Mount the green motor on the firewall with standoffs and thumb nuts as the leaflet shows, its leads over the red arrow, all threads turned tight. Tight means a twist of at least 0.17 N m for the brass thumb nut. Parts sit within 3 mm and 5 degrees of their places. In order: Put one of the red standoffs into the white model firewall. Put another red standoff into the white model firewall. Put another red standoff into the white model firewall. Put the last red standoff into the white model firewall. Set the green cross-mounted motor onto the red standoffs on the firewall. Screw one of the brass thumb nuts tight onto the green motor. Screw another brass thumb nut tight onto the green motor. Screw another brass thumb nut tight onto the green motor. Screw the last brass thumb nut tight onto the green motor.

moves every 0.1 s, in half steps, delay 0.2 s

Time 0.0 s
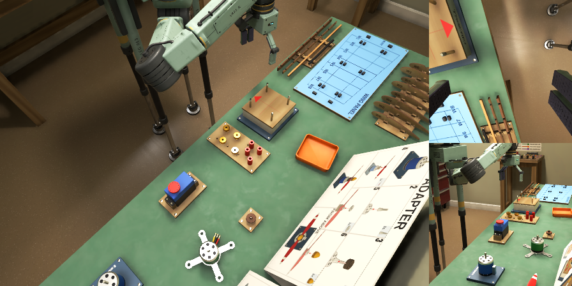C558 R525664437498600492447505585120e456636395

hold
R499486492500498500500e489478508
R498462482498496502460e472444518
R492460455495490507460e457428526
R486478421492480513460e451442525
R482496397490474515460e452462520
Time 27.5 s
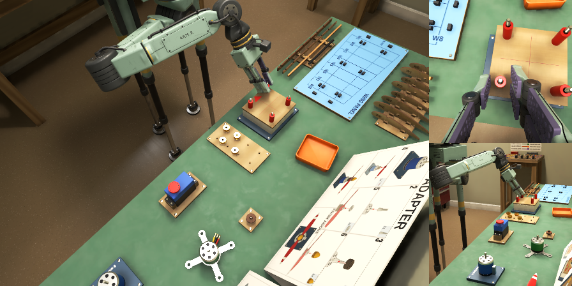C558 R529676414545583468442500418026e419642402

R494436483500510500500
R484444452500520500500
R475462419500526500540
R469484401500528500540e468498516
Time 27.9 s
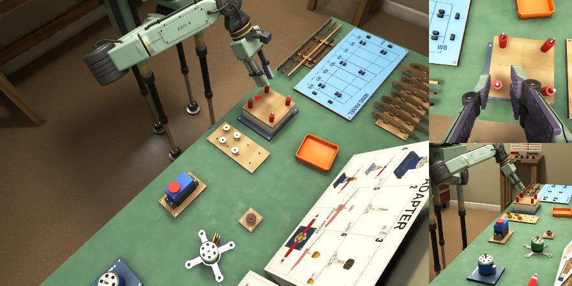C558 R528666412544583466438500421026e419637403

R464496394500528498540e466502519
R463498390498526498538
R463498390498526500500
R463498390498528500500
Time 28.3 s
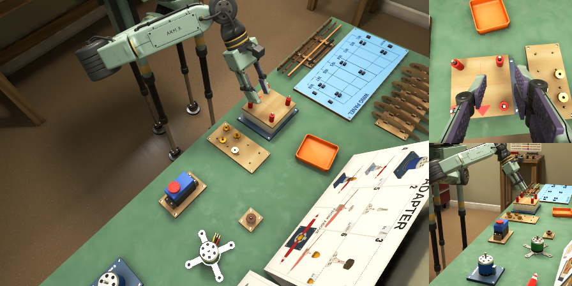C558 R521663391537583458424501435042e413636407

R463498390498528500500e493500505
R464498392498526500500e498498502
R463498388498528500500e502496500
R464498392498528498500e508496497
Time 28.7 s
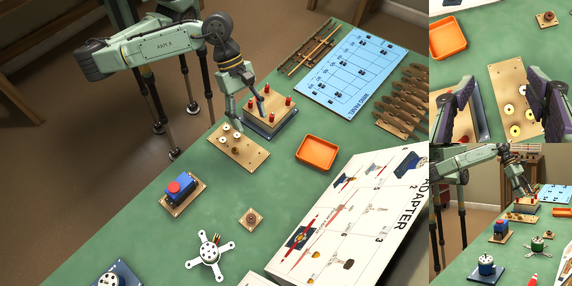C558 R515663371529583452414501448068e410638408

R463498390496528499500e511496494
R466496394496526501500
R466498392498526500500
R465498390498526500500
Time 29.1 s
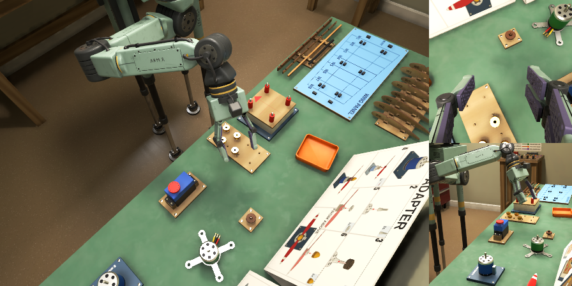C558 R505662346518582446405501468068e412637407

R463498390496528501500e536496483
R466498392496528501500e542492482
R466498394496526499500e544494482
R465498390496526501500
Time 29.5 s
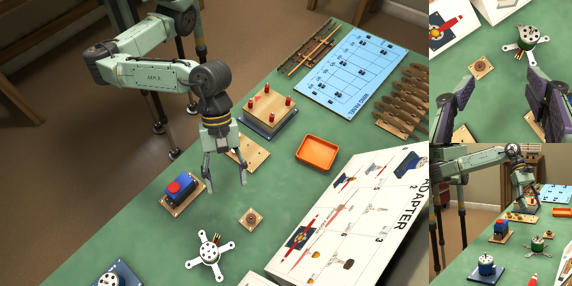C558 R497662323507582444401500487068e418637404

R466500392496528501500
R468508393496528501500
R473524419498526500500
R486542453496522501500
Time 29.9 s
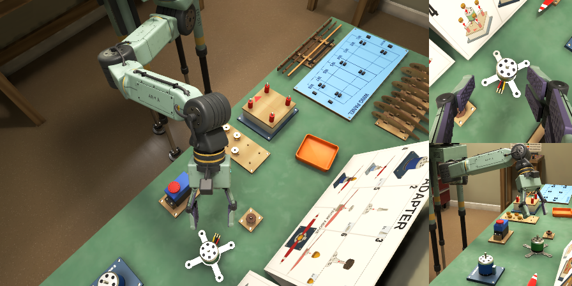C558 R489662300496582443400500507068e430636399

R498540484496514501500
R502522498
R502504500
hold
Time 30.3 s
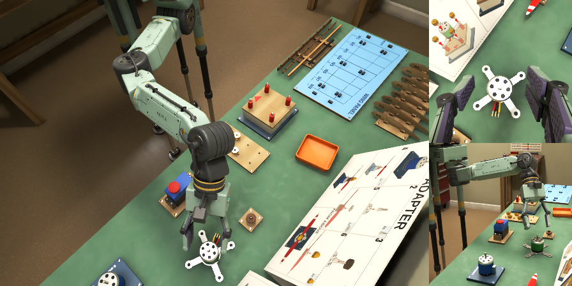C558 R486668292489581443402500519068e439640396

hold
hold
R500526500e492506501
R500552498
R500568498
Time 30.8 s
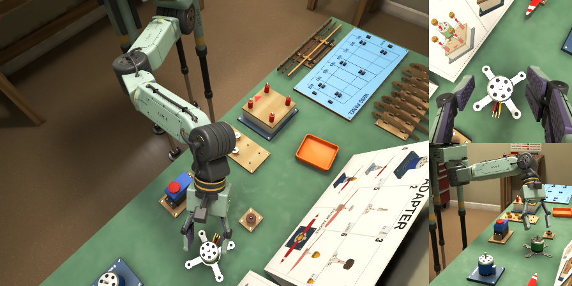C558 R486669292489581442402500520068e439640396

R502566500
R502552500
R500538500
R498518500
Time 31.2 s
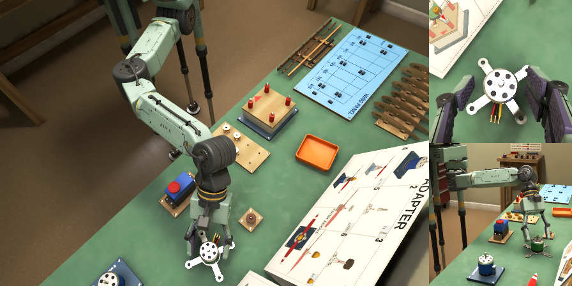C558 R486681291488581443402500520068e436645395

R498506500
hold
R502500500500500500469
hold
hold
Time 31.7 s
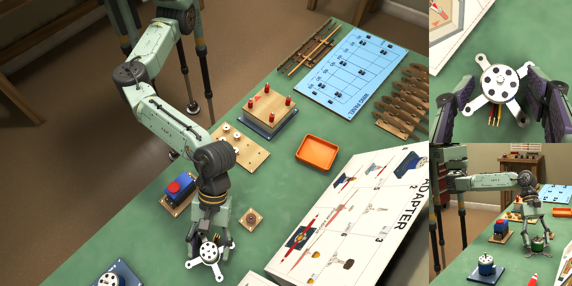C558 R486686291488581442402500520068e435648395

hold
hold
hold
hold
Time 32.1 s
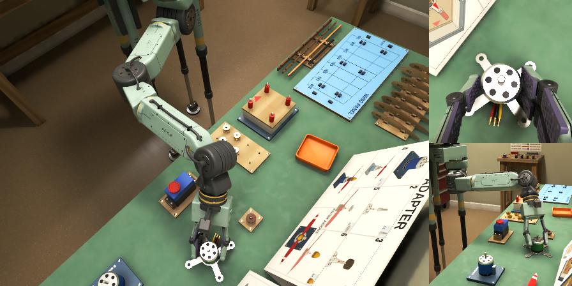C558 R486686291488581442402500520053e436648395

hold
R500496500
R500470500
R500438500e510464503
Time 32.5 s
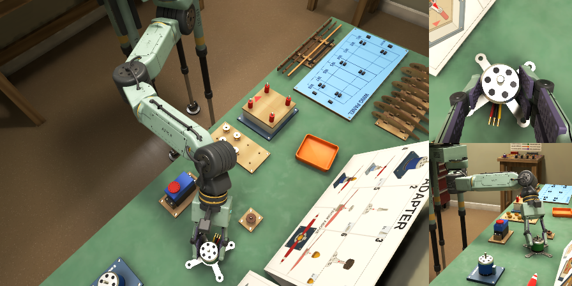C558 R486686291488581443402500520047e436648395

R500408502500496500500e511452507
R501392504500492500500e511450509
R506392511500482500500e500454512
R512404527498472500500e478460515
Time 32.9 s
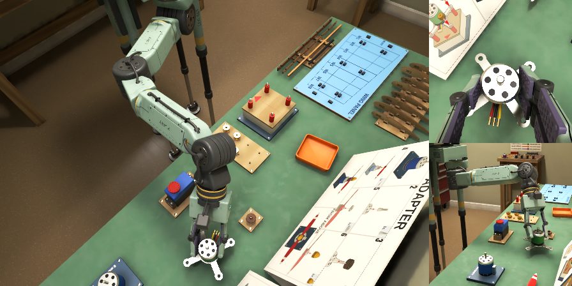C558 R486675291489581443402500519047e437642396

R521438556498468500500e450476519
R533470584500468500500e436490521
R539494600500468500500e432502521
R540500602502470500500e442504520
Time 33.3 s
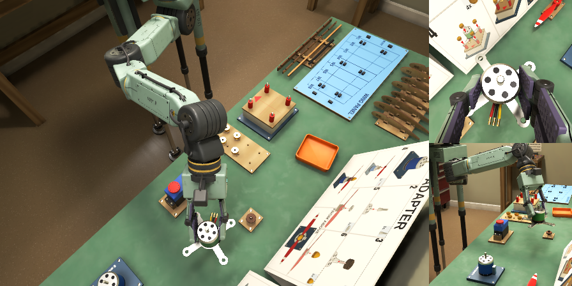C558 R489656297499581441400500502047e433634399

R540504602502472500500e450506519
R540504604502472500500e456506518
R540504602502472500500e464508515
R540504602502470500500e471508512
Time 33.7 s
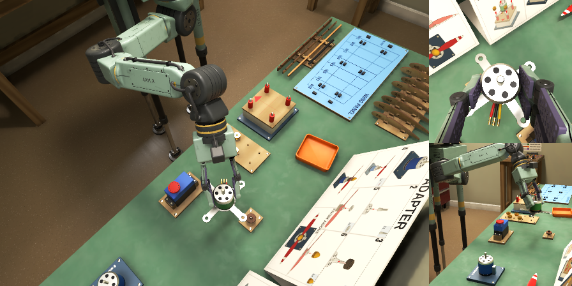C558 R498656318512581442402500480047e420635403

R540504604502470500500e473510512
R540504604502472500500e479508509
R540502604502472500500e485508506
R542502605502470500500e488508504
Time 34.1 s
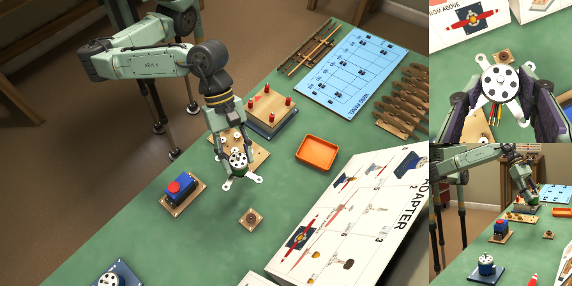C558 R506656339524581446408500460047e413636407

R540504604502470500500e492506503
R540502602502472500500
R540502602500472500500
R540502604500470500500
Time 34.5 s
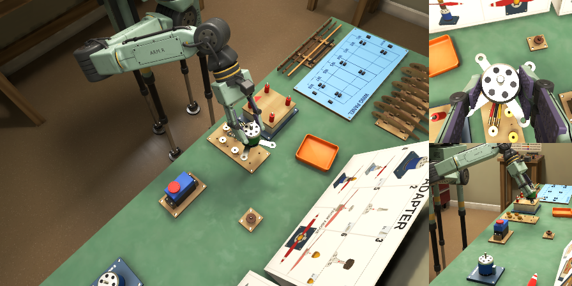C558 R515657361534581452419500442047e411638408

R540504602502470500500e511504492
R540504602502472500500e515498492
R537502596502474498500e519498491
R531504583502476498500e519504489
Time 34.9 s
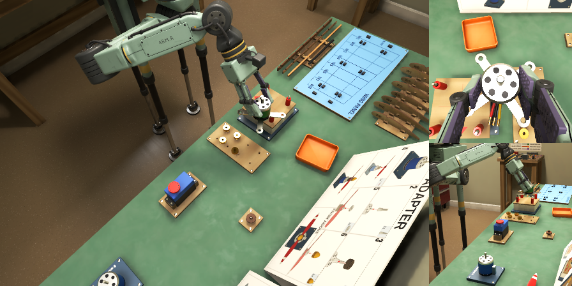C558 R522658380542581459431499428047e412639407

R521514550502484500500e513508490
R511522525e505510493
R503518508
hold
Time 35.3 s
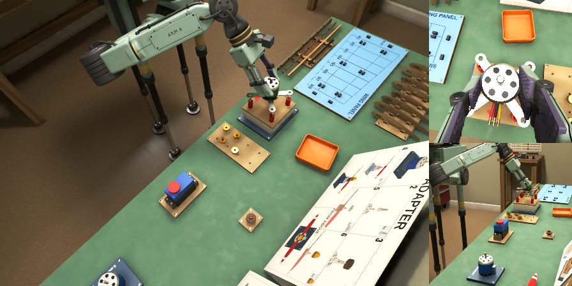C558 R530659399549581468445500416047e415639405

hold
hold
R500500500
R498504498
R498506498
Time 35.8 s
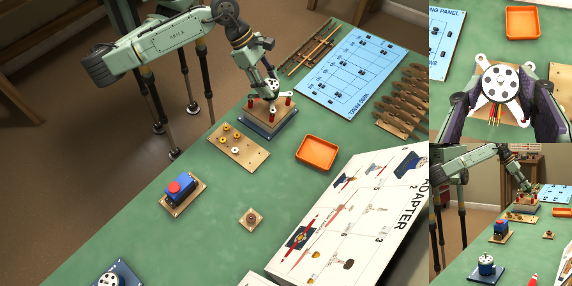C558 R531662399549581468446500416047e416640404

R498508500
R500508502
R500508500
R500508500
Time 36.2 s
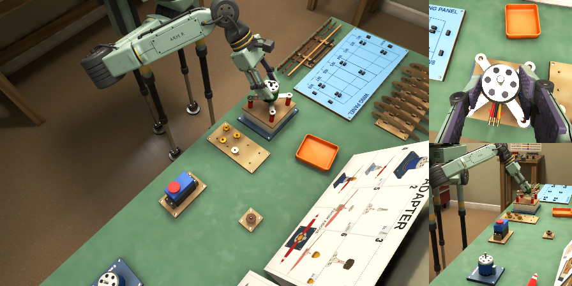C558 R530664399549581468446500416047e415641404

R498508500
R500508500
R500508500
hold
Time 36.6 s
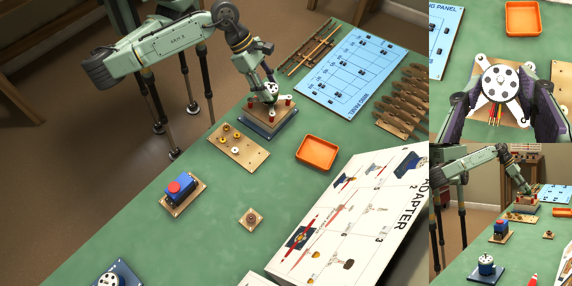C558 R530665399549581468446500416047e415642404

hold
R500502500500498500513
hold
hold
